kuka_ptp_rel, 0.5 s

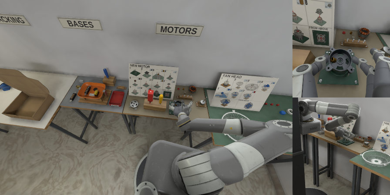R joints 61 85 47 143 19 -82 40, 541 31 77, 81 8 -57, 13 -99 5, 66, tips 0 -48 176, 30 95 176, 0 41 178, -30 98 175. Torso joints 852. Base. Camera 9 175 909, 54 14 -83, 26 -97 0

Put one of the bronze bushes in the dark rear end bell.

PTP_REL {A1 0.49, A2 -1.89, A3 1.88, A4 1.51, A5 2.14, A6 0.14, A7 -0.27}
GRIP(50.7)
